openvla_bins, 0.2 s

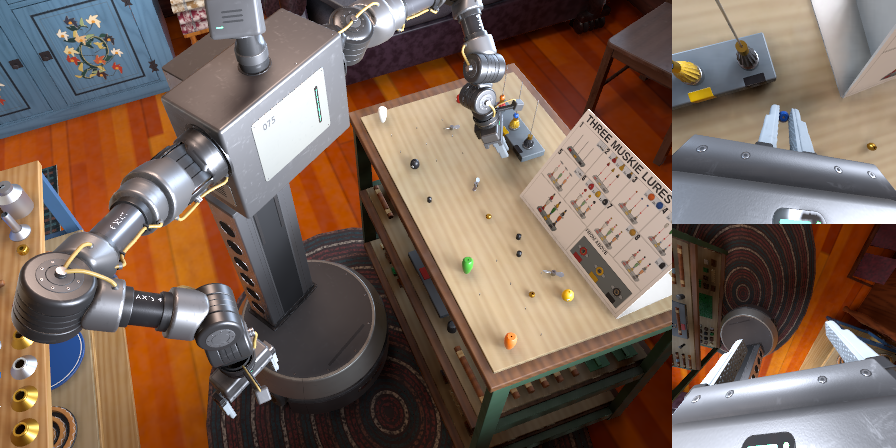R -164 320 1176, 9 60 80, -64 65 -41, 110. L 474 -208 1702, 51 58 64, -18 79 -58, 15. Base. Camera 1355, -9 -60 -80

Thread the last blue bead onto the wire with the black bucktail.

128 128 128 128 128 128 255 136 101 104 128 128 128 28 128 128 128
